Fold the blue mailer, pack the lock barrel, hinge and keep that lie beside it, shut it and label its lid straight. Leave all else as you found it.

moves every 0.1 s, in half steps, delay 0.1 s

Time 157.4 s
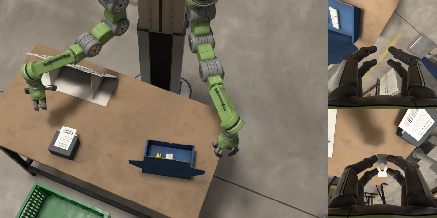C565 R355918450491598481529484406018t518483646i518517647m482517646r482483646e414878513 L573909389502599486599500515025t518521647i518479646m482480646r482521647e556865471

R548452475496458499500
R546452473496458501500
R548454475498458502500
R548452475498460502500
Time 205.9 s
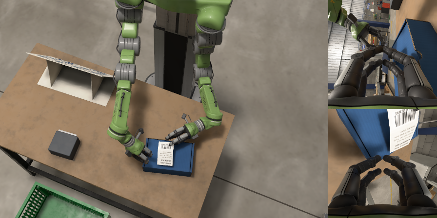C565 R482933388546586477577449461003t519490647i518510647m482510647r482490647e458888480 L511932410412506453501599510000t518507646i518494646m482494646r482507646e557942515

hold
R544508497 L500508500513500498500
R589514494 L500516498525500497500
R616518491 L500518498531500496500
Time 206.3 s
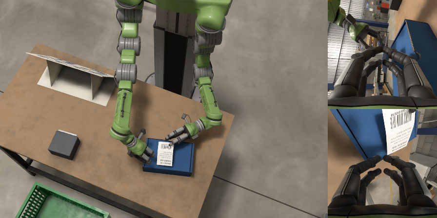C565 R491935387546586477577449461003t519490647i518510647m482510647r482490647e463888479 L511934410412510453502598518000t518507646i518494646m482494646r482507646e557942514

R610518492 L502518498529500496500
R570526498 L502512500519500496500
R526532503
R499532506
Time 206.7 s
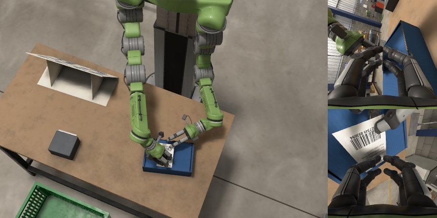C565 R506940386545586477577449461003t519490647i518510647m482510647r482490647e470889478 L512937409412519456503595532000t518507646i518494646m482494646r482507646e557941512

R497528505
R497522505
R499518504 L500498502
L500496502t500501500i500500499m500501499r500499499
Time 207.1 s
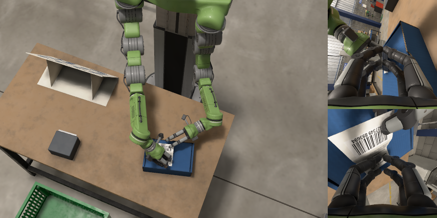C565 R506945386546586477577449461001t519492646i518510647m482510647r482492646e470892478 L512937409412519456504595532000t518507646i518494646m482494646r482507646e557941512

R501510504t500498501 L500494502t500505501i500494500m500495500r500504500
Rt500497502 L500492500t500508501i500490501m500492500r500507500
Rt500496502r500497502 L500492500i500491501m500492501r500507500
Rt500495502r500496502 L500492502r500506500
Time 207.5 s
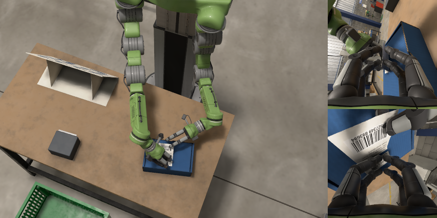C565 R506945386546586476577448461000t518493645i518510647m482510647r482493645e470892478 L512936409412519456504595532012t518515647i518486647m482487646r482513646e557941512

Rt500494502r500495502 L499494504t500502500m500497500r500505500
L500496510t500504500i500496500m500495500r500507500
Rt500493503r500494503 L502496521t500503500r500506500
L503496527498500500500r500503499
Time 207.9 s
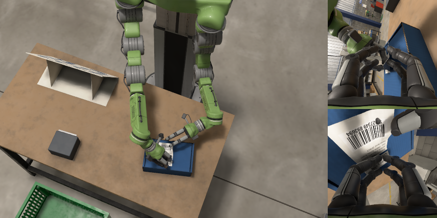C565 R506945386546586477577448461001t519492645i518510647m482510647r482492646e470892478 L512935411413519455504595532020t518518647i518482647m482482647r482524648e557941513

Rt500493503r500494503 L502494529
R499510506500498500500t500493503 L502496529r500496499
Rr500493502 L502496529498500502500r500495499
Rt499493503 L503498527r500494499
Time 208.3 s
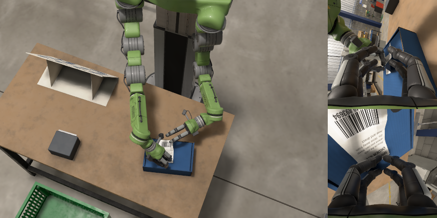C565 R506945386546585476577448462002t519492646i518510647m482510647r482491646e470892478 L512935416413518455504595531022t518519647i518481647m482481647r482524647e556941519

R499508506r500493502 L506496532r500494498
R498494508t499492503 L516492550r500493498
R498480510 L526488564r500494498
R498478508r500494502 L519490549
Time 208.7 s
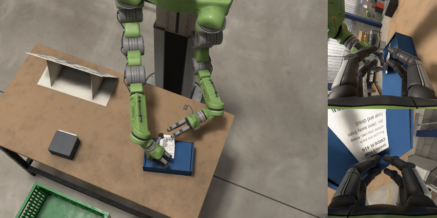C565 R506943387546586477577449462007t518486648i518510647m482510647r482486648e470891479 L515934425413517455503595530022t518519647i518481647m482481647r482518646e554941527

R499486506t500501500r500501500
Rt500505498r500504498 L499498504
Rr500505498 Lr500500501
Lr500501501
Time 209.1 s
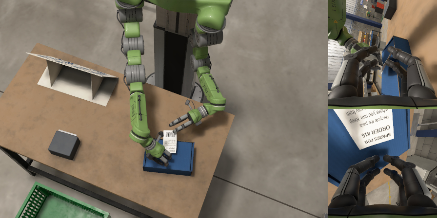C565 R506942387546586477577449462005t518489647i518510647m482510647r482488647e470891479 L516933427412517455503595530022t518519647i518481647m482481647r482516645e554940529

hold
L501498504r500501501
R503498527 L528494504502500498500r500502501
R506500558 L564492499504500499500
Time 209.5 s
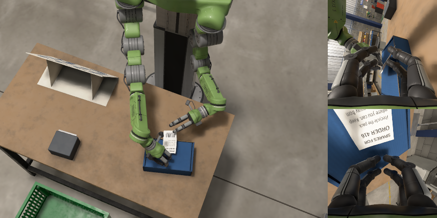C565 R506942389546586477577448462004t518489647i518510647m482510647r482490647e470892480 L518933427412518455504595531022t518519647i518481647m482481647r482518647e554940528

R506506560 L589488496506500499500
R503512535 L597488495506500499500r500501500
R502518513 L597488493506500499500
R499520504 L595490493506500499500
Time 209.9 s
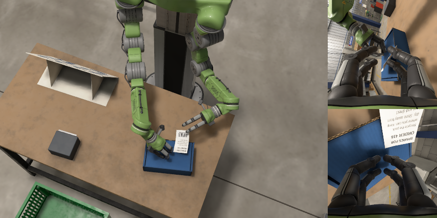C565 R507944397546586477577448462004t518489647i518510647m482510647r482490647e470900487 L537931427413520456503594535022t518519647i518481647m482481647r482519647e556940519

R499514504 L568494496
L531496500502500498500
R498494508t501498501r500498501
R500476510
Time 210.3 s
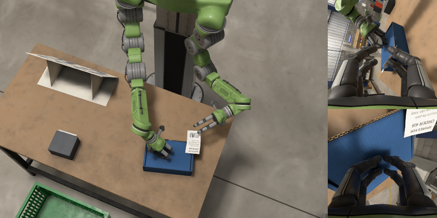C565 R507945397546586477577449462002t518491646i518510647m482510647r482492646e470900488 L546930426413521456504593537022t518519647i518481647m482481647r482519647e559939515

R502472531t501498501r500498501
R506484558 Lr500500499
R506504558
R503512533t499500500
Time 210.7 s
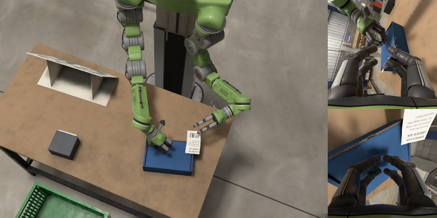C565 R508942405546586476577448462004t519490647i518510647m482510647r482490647e470904495 L546930426413521456504593537022t518519647i518481647m482481647r482519646e559939515

R500518512
R499522504
R499516504e500514500 Le500498500
hold
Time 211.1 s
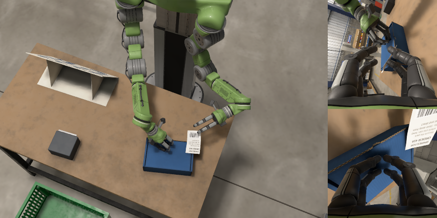C565 R508945406546586477577448462002t518491646i518510647m482510647r482491646e470906496 L546930426413521456504593537022t518519647i518481647m482481647r482519646e559939515

R501492504 Lr500500501
R499474504t501498501 L500498502
R475452511
R442440523
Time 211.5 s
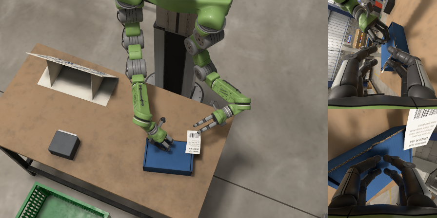C565 R507941407546586477577449462004t519490647i518510647m482510647r482490647e469905497 L546930426413521456504593537022t518519647i518481647m482481647r482519647e559938515

R414448531
R398462530
R392474527
R393478525
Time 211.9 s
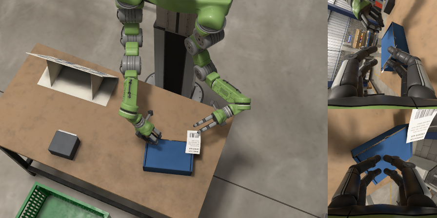C565 R488932412546585476577448462004t519490647i518510647m482510647r482490647e461903501 L546930426413521456504593537022t518519647i518481647m482481647r482519647e559938515

R421486519 Lr500499500
R461494510
hold
hold
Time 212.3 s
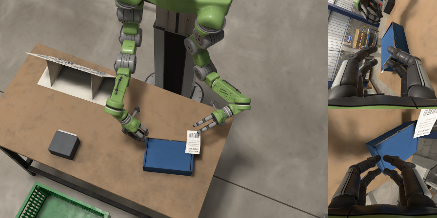C565 R477931414546586477577448462004t519490647i518510647m482510647r482490647e457902502 L546930426413521456504593537022t518519647i518481647m482481647r482519647e559938515

Lt500498500i500502500m500502500r500499500
R499498504 Lt500495500i500506500m500506500
Lt500495500
Lt500495500i500506500m500506500
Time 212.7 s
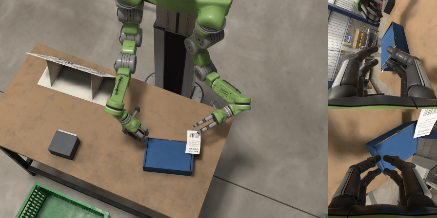C565 R478931415546586477577448462004t519490647i518510647m482510647r482490647e457902502 L546930426413521456504593537013t518515647i518485647m482485647r482518647e559938515

Lt500495500i500506500m500506500
Lt500495500i500506500m500506500
Lt500495500i500506500m500506500
Lt500495500i500506500m500506500
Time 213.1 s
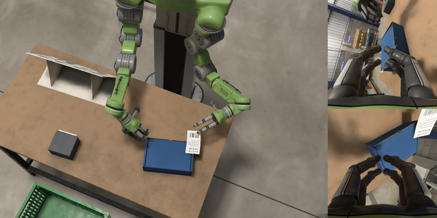C565 R477931415546586477577449462004t519490647i518510647m482510647r482490647e457902502 L546930426413521456504593537001t518508647i518492647m482492647r482518647e559938515

Lt500498499i500503498m500503498r500496499
Lt500495497i500508495m500508495r500490496
Lt500498498i500504497m500503498r500494498
Lt500496499i500506498m500503499r500496499
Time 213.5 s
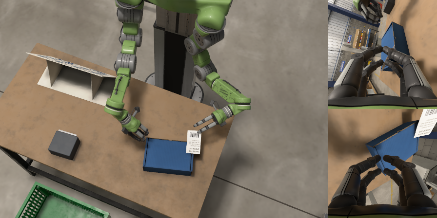C565 R477931415546586477577448462004t519490647i518510647m482510647r482490647e457902502 L546930426413521456504593537000t518507646i518494646m482498644r482512645e559938515

Lm500502500
hold
R500498500
R504500482 L488496500487500502500
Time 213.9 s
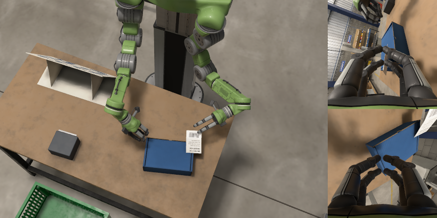C565 R478931414546586477577448462004t519490647i518510647m482510647r482490647e457902502 L546930426413521456504593537000t518506647i518494647m482498645r482512645e559938515

R506504458 L475494495473498503500
R510504443 L457494489464498505500
R510504439 L444494486462498505500t500497499i500505498
R510504441 L428498483473498503500
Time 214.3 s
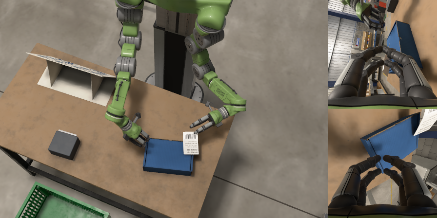C565 R479932404546586478577449462004t519490647i518510647m482510647r482490647e457898492 L538929423413509452502599516000t518507647i518494647m482498645r482512645e556940519

R510504441498500500500 L416502481485500501500
R510502441 L410504482t500497498
R510502443498500502500 L408502479498500502500
R508502461 L419506467
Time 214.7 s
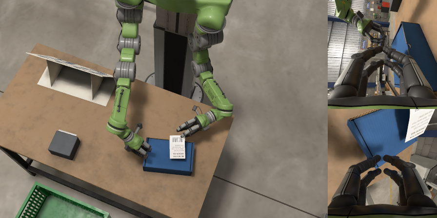C565 R482933391547586478577449463004t519490647i518510647m482510647r482490647e458890481 L521929418413506452501600510000t518507646i518494647m482498645r482512645e555941521

R503498484 L435512456502498500500t500498499
L460508465
L482502486i500504498
hold
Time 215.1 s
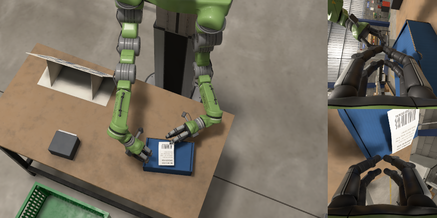C565 R482933389546586478577449463004t519490647i518510647m482510647r482490647e458889480 L512931411413506451501599510000t518507646i518494646m482498645r482512645e556942517

hold
hold
R500500502
hold
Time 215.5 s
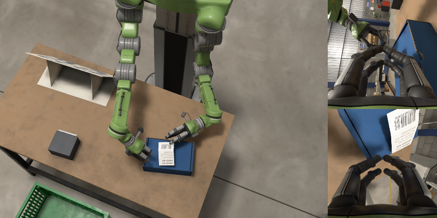C565 R482933389546586477577449463004t519490647i518510647m482510647r482490647e458889480 L512931411413506451501599510000t518507646i518494646m482498645r482512645e556942517

R516502501 L500504500506502499500
R545504499 L500514498519506498500
R568508496 L503522496527508495500
R577508493500500500500 L503524495530508494500
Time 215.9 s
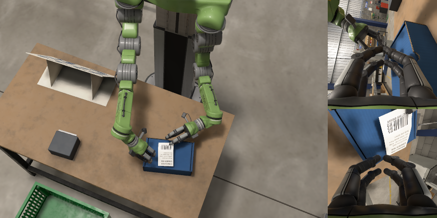C565 R490934388546586478577449463004t519490647i518510647m482510647r482490647e462889479 L512934411412512455503598521000t518507646i518494646m482498645r482512645e557941514

R577510495 L501518494524506495500
R577508495 L500508498513502498500
R558518497
R530530504
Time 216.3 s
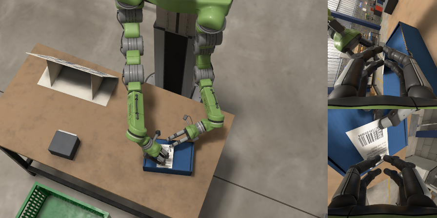C565 R505937387546586478578449463004t519490647i518510647m482510647r482490647e469888478 L512937410411518459505595532000t518507646i518494646m482498645r482512645e557940511

R505540507 L497498504
R499536506
R497530504
R499528504
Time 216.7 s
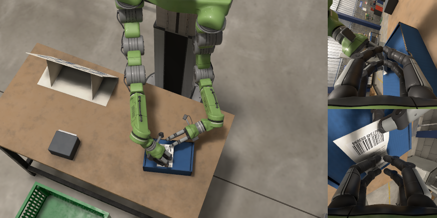C565 R506944387546586478577449463001t519492646i518510647m482510647r482490647e470892478 L512937410411518459505595532000t518507646i518494646m482498645r482512645e557940511

R499522504
Rt499496502r500498501
Rt499494503r500496502
Rt500492503r500494503
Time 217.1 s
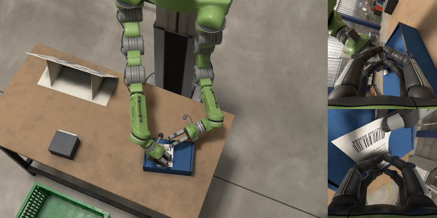C565 R506945387546586477577448463000t518495644i518510647m482510647r482494644e470892478 L512937410411518459505595532000t518507646i518494646m482498645r482512645e557940511

Rt500491503r500493503
Rt500490504r500492504 Lt500498498i500503498
Rt500489504r500491504
Rr500491504 L500498502t500499499i500502499m500501500
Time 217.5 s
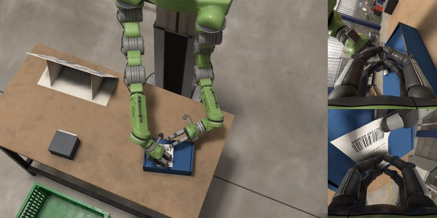C565 R506945387546586477577448463000t518494645i518510647m482510647r482494645e470892478 L512937410411518459505595532000t518507646i518494646m482498645r482512645e557940511

Rt500488505r500490504 L500496502t500504500i500497500m500495500r500499500
Rt500488505r500490504 L500494502t500508501i500491501m500490501r500502501
Rt500487505r500490504 L500494500t500509501i500489501m500488501r500502501
Rr500489504 L500494500t500505501i500492501r500502501
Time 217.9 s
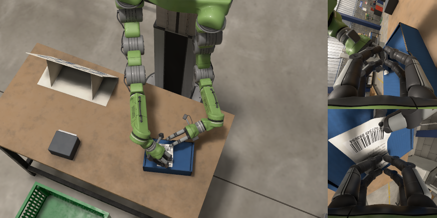C565 R506945387546585477577448463001t518493645i518510647m482510647r482492646e470892478 L512936410411518459505595532011t518515646i518487646m482489646r482515647e557940511

Rt500487505 L500494502r500501500
Rt500486505r500489504 L501496506t500504500i500495500m500494501r500504500
Rr500489504 L503498513i500496500m500496500r500504499
Rt500486505r500489504 L507496518r500503499
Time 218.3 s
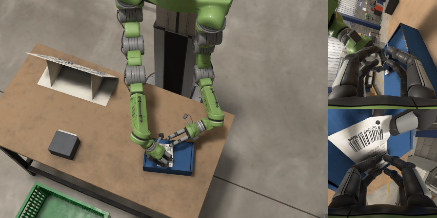C565 R506945387547585477577448463002t518492646i518510647m482510647r482492646e470892478 L512936411411518459505595532022t518519647i518481647m482482647r482522648e557940511

Rr500488504 L508496520i500499500r500499498
Rt500486504 L510496522t500499500i500501500m500499500r500496498
L509496524r500494497
L514494531r500492497
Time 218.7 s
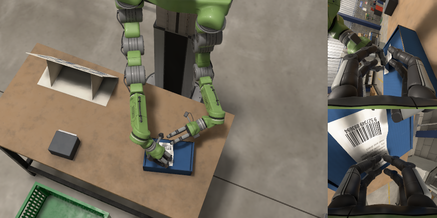C565 R506944387547585477577448463003t519491646i518510647m482510647r482491647e470892478 L514936414411518458505595531022t518519647i518481647m482481646r482524648e557940515

Rt500486504r500488503 L521492539r500492497
L524492544r500493497
L525492548r500495499
Rt499487504 L518496534r500501501
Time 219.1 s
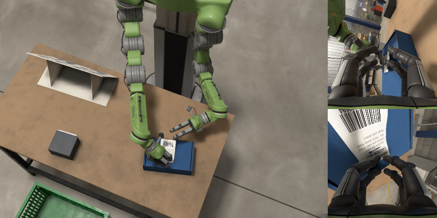C565 R506944387547585477577448463004t519489646i518510647m482510647r482489647e470892478 L518934423411518458505595531022t518519647i518481647m482481646r482517645e555940521

Rt499488504r500490503 L507498516
Lr500502501
R497522505
Rt500489504
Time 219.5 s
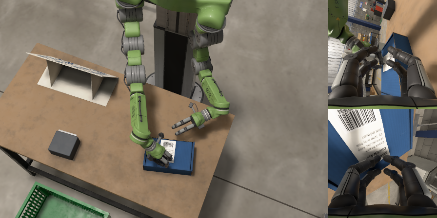C565 R506944387547585477577448463004t519489646i518510647m482510647r482489647e470892478 L519934425411518459505595532022t518519647i518481647m482481646r482519646e555940523

Rr500491503
Rt499490504
L500502500
hold
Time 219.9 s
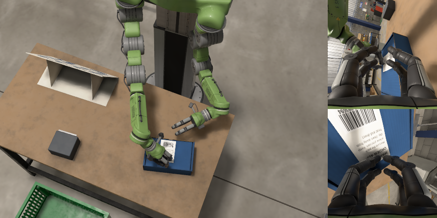C565 R506944387547585477577448463003t518490646i518510647m482510647r482490647e470892478 L519934425411518459505595532022t518519647i518481647m482481646r482519646e555940523

hold
hold
Rt499490504 L535492499502500498500t500504500i500496500m500496500r500504500
L571486500504498499500
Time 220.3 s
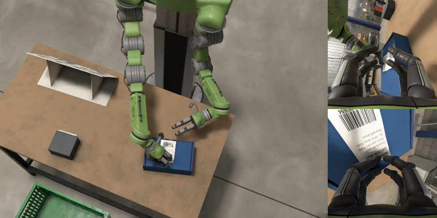C565 R506944387547585477577448463003t518490646i518510647m482510647r482490647e470892478 L522934425411519459505595532023t518520647i518481647m482480647r482519646e555940522

R499510506 L592482500506496499500
R500498508 L592482500506496499500
R500488508502502500500 L590480500504496499500
R501482515t501492502 L583480503504496499500
